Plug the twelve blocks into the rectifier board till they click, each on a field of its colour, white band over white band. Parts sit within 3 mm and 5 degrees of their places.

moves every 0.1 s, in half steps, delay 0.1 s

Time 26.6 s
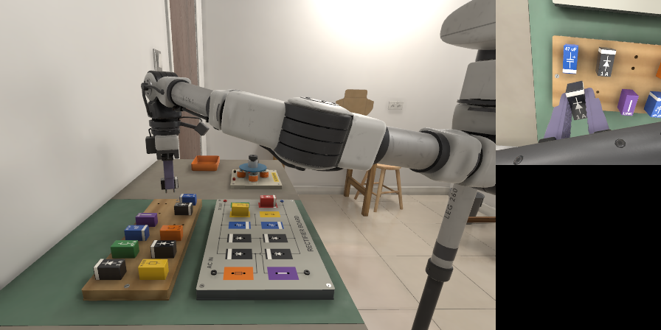C517 R455558393499600501540501409019e523515335

R585502454501390498500
R585500454501390498500
R585500454499392498500
R585500454499392498500
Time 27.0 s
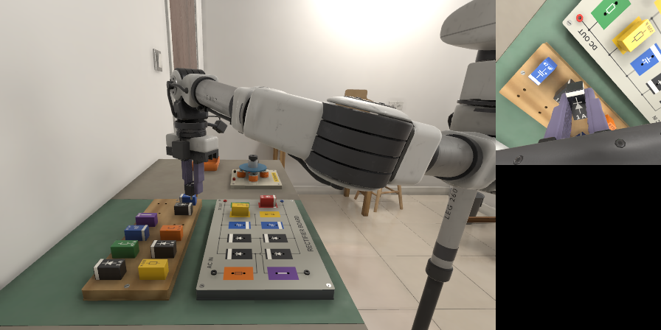C517 R472557383500600501592501461019e531514316

R583500454501390498500
R583500454502390499500
R585500454500390500500
R585500454499392498500
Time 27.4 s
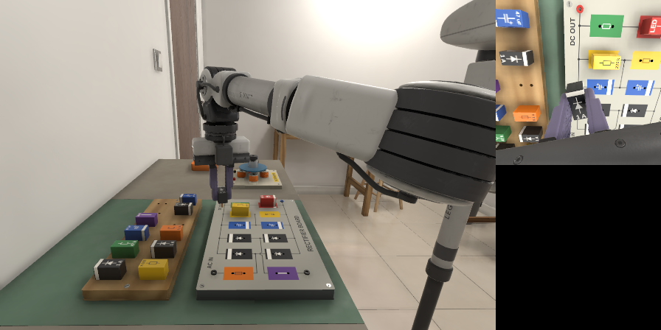C517 R490557374500600500593500536019e542510302

R585502454501392498500
R581506457502392499500
R574520461499404498500
R559534467499420498500
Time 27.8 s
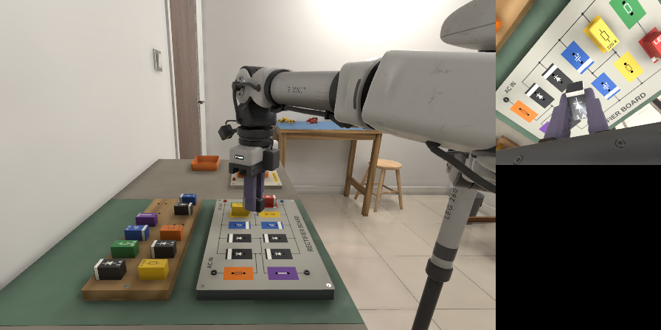C517 R507558365500600500542499591019e557504290

R536540480499444498500
R516536491500466500500
R506522498500484500500
hold
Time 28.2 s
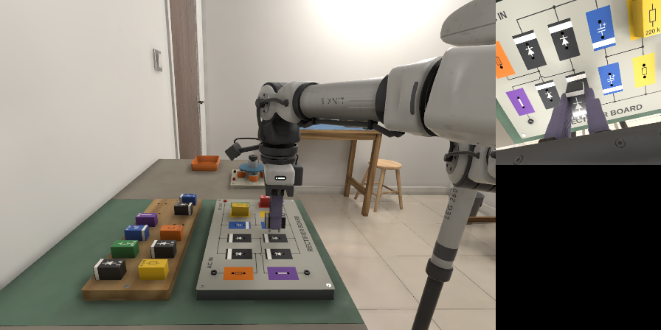C517 R516565360501600500500500600019e565503285

hold
R498500501
hold
hold
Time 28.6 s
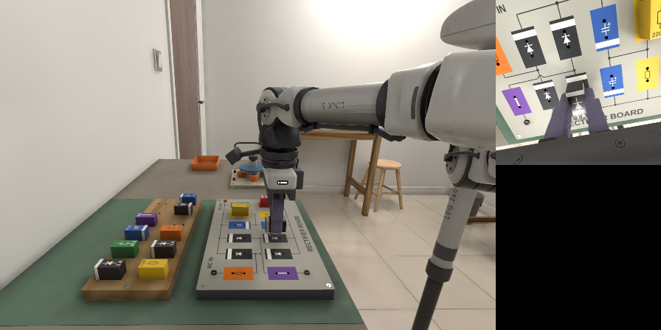C517 R516566360501600500497500600019e565503285

R502506499
R502514501
R502518501
R501520502
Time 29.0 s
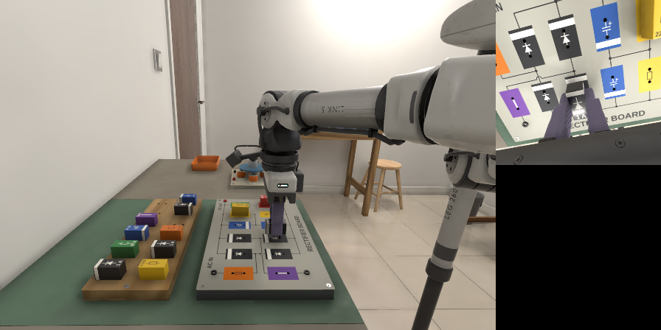C517 R516568360501600500497500600019e565503285

R500526500
R500536500
R500542500
R500550500
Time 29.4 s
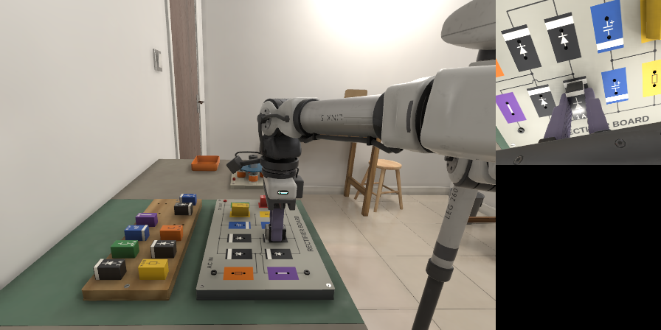C517 R516571360501600500497500600019e564505285

R500548500
R500544500
R500524500
R500502500
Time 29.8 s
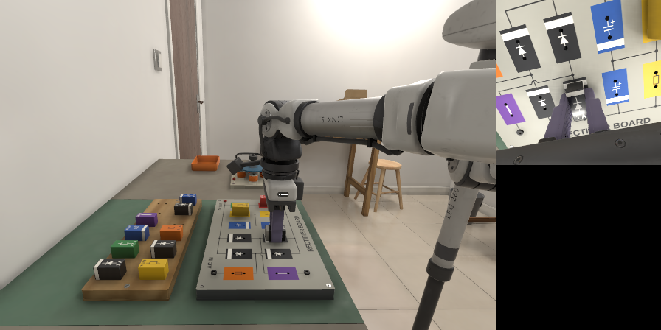C517 R516571360500600500497500600019e564505285

R500498500
R500496500
hold
hold
R500500500500500500500
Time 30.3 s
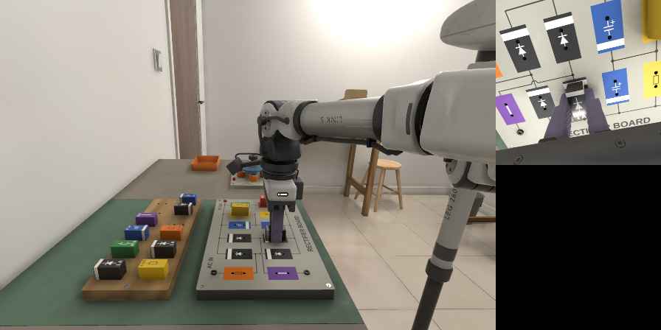C517 R516571360501600500497500600019e564505285

hold
hold
hold
R500500500500500500518
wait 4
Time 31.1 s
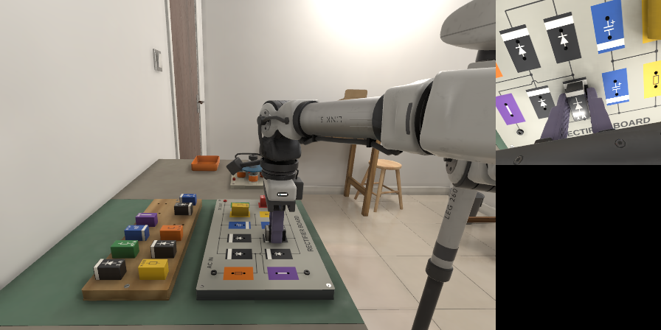C517 R516571360501600500497500600031e564505285

hold
R500492500
R500468500499500498500
R492448500499500502500
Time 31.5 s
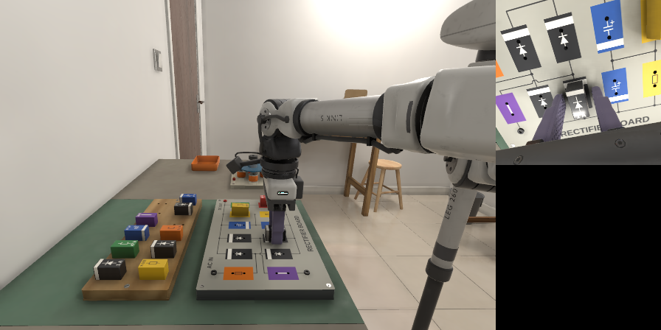C517 R516570360501600500497500600037e564504285

R473442499499500513500
R448450498500500521500
R416468498501500525500
R396486498499500527500
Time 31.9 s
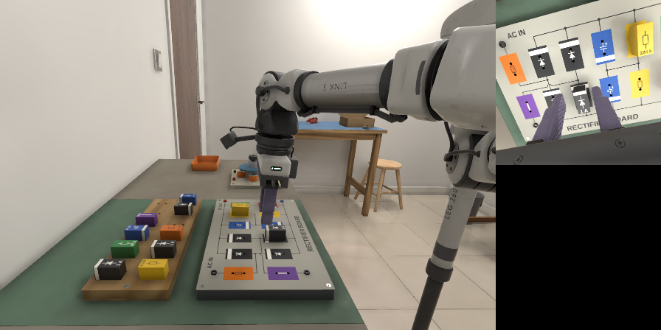C517 R509559360491600500497500600037e565500286

R387496498499500527500
R387498498499500527500
R387500498499502527500
R391502497499500527500
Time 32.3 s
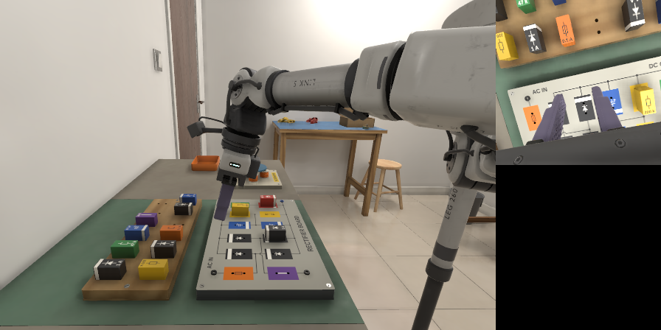C517 R486558360473596499498500600037e560500290

R398504499499500527500
R413508499499500525500
R438518501500502521500
R463520500500500516500
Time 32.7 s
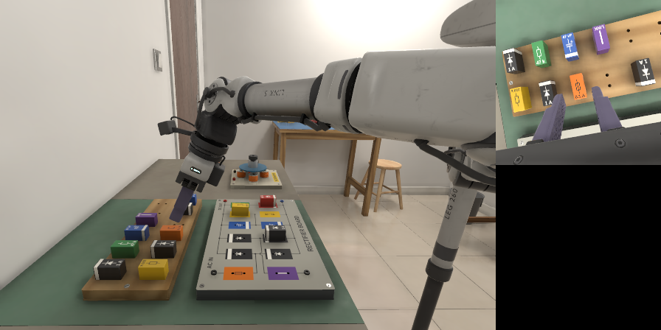C517 R466559359457590499497500600037e553503294

R484514500
hold
hold
R501522498
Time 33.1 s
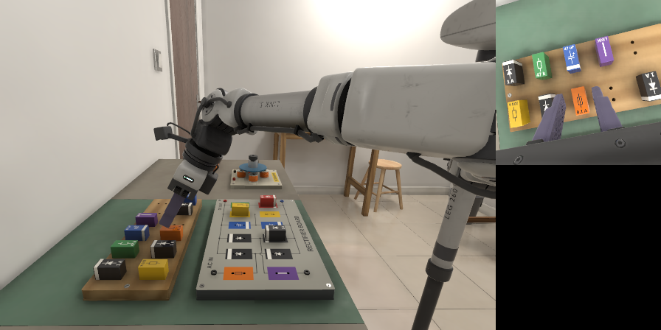C517 R463561359452588499497500600037e552505294

R503542497
R504548499
R502534499
R500518500
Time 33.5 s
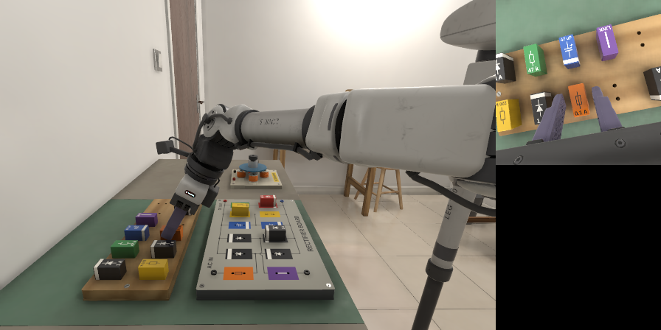C517 R463568359452588499497500600037e552508293

hold
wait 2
R500500500500500500463
hold
hold
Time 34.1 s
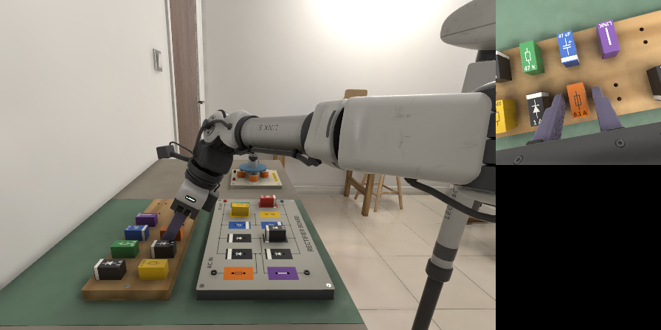C517 R463570359452588499497500600037e551509293

hold
hold
hold
R500488500
R500468500
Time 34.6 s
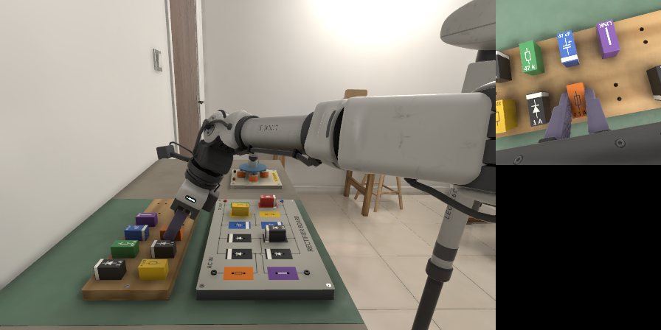C517 R463570359452588499497500600019e551509293

R505450495
R517442487
R537448475
R557464459
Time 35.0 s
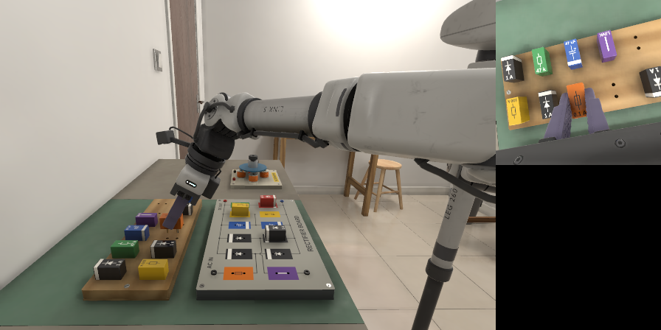C517 R465561358452588499497500600019e554505292

R572482447
R579494443
R581500442
R581504442e593514453
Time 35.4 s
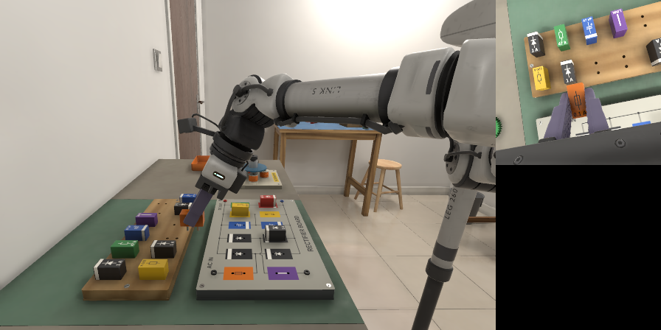C517 R478556348451587499497500600019e569502284

R574512446e590520458
R566526455e578522468
R547536468e554518479
R524540483
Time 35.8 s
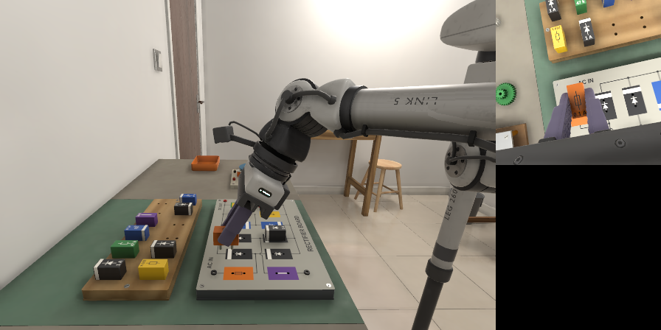C517 R494559337452587499497500600019e587505275

R509532493
hold
R500504500
hold
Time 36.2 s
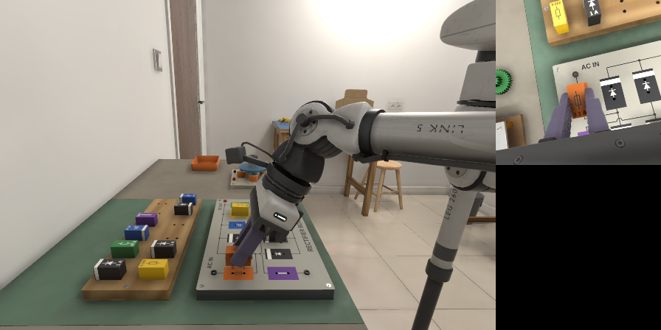C517 R498565335452588499497500600019e590508274

hold
R499506498
R499512498
R499518498
R500520500
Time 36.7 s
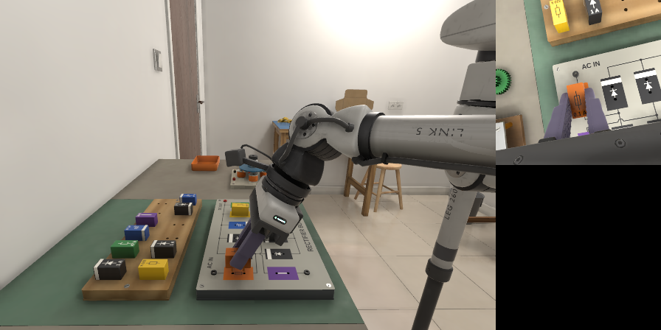C517 R497566335452588499497500600019e590509274

R502528499
R500536500501500498500
R500544500500500494500
R502554499500500492500
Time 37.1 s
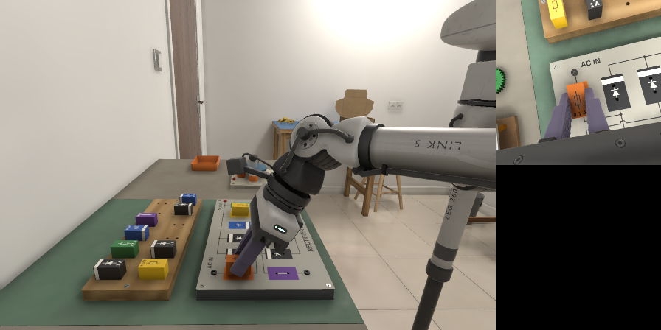C517 R497569335451587499497500600019e590510273

R502548499
R502544499
R500522500500500494500
R499502498499500498500
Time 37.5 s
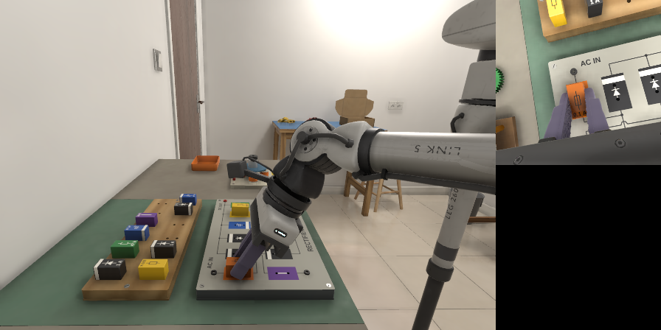C517 R497570335451587499498500600019e590511273

R499496498
hold
hold
R500500500500500500500
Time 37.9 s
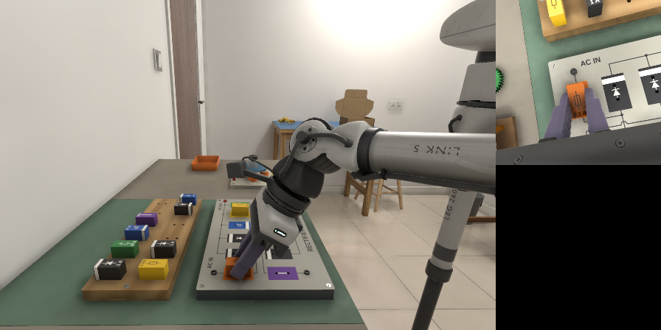C517 R497570335451587499498500600019e590511273

hold
hold
hold
R500500500500500500518
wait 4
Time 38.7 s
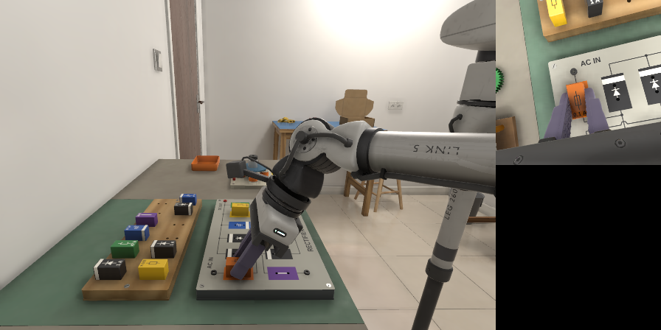C517 R497570335451587499497500600023e590511273

hold
R500498500
R500480500
R498456499
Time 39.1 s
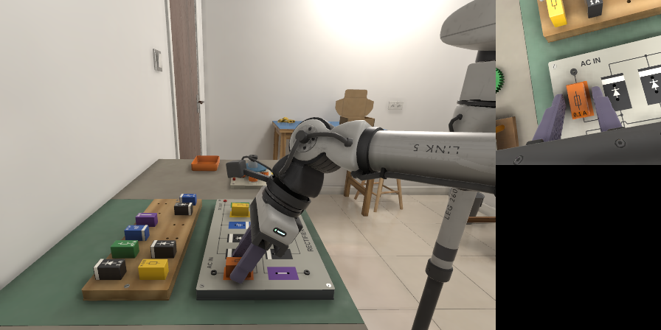C517 R497570335451587499498500600037e590511273

R483444499
R462448498
R433464498
R410482496
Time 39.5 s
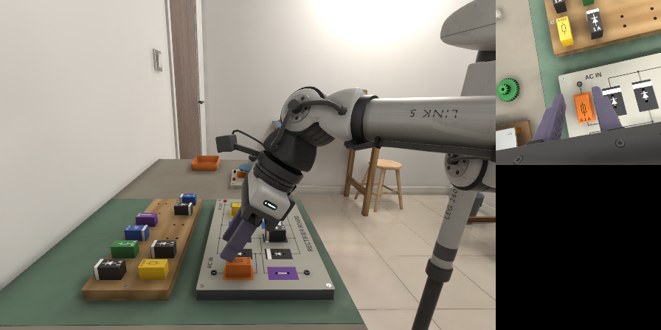C517 R494560335451587499497500600037e589506274

R395494496501500502500
R391500497
R391502497499500502500
R393502497
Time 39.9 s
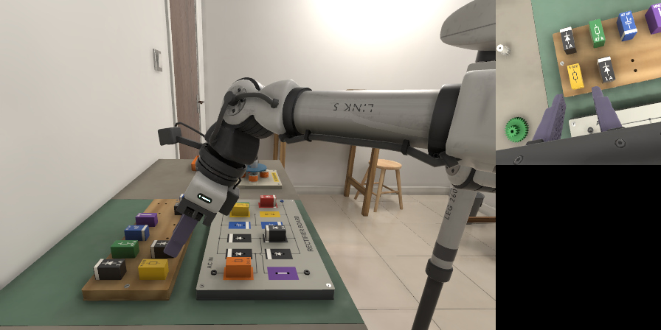C517 R471558334451587499498499600037e574507279

R399504495499500502500
R407508495
R431516497
R454522498
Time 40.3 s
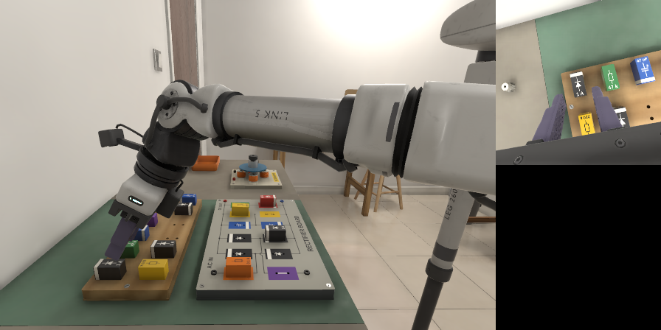C517 R453558333451587499498500600037e559510287

R477520498
R492510500499500502500
hold
hold
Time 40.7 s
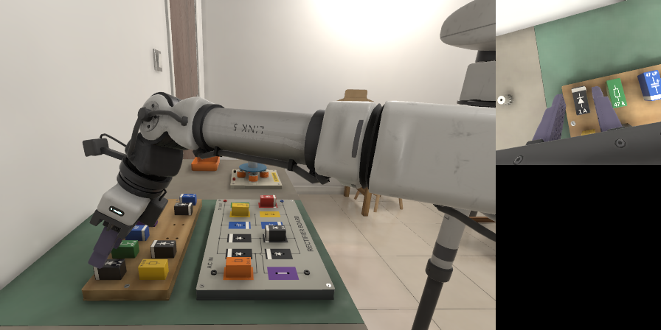C517 R447562332450586499498500600037e555513289

R499518498502498501500
R499536498
R500542500
R501532502
